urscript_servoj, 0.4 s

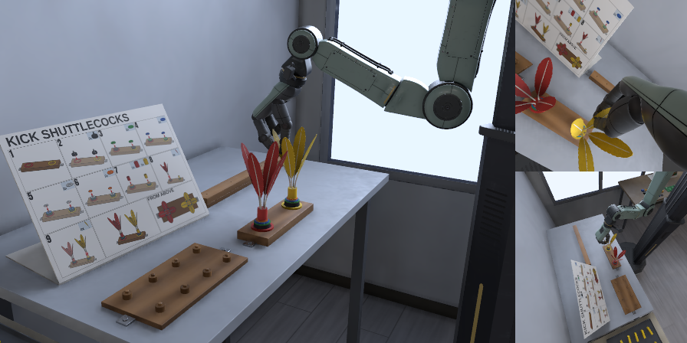R joints -41 -2 119 -4 -98 10, 372 270 1005, -26 -14 -95, 83 48 -30, 0, tips 19 47 148, 27 61 150, 10 62 149, -13 52 67. Torso joints 832. Base. Camera -632 945 1344, 81 -49 -31, -52 -85 1
servoj([-0.7202, -0.0321, 2.0769, -0.0628, -1.7061, 0.1804])
rq_move(255)
set_thumb([0.019, 0.047, 0.148])
set_index([0.027, 0.061, 0.150])
set_middle([0.010, 0.062, 0.149])
set_ring([-0.013, 0.052, 0.067])
set_torso([0.832])
set_base([0.000, 0.000, 0.0000])

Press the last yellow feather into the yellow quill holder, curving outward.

servoj([-0.7237, -0.0368, 2.0785, -0.0928, -1.7096, 0.2620])
set_thumb([0.023, 0.076, 0.135])
set_index([0.026, 0.045, 0.143])
set_middle([0.007, 0.049, 0.142])
set_base([0.000, 0.000, 0.0001])
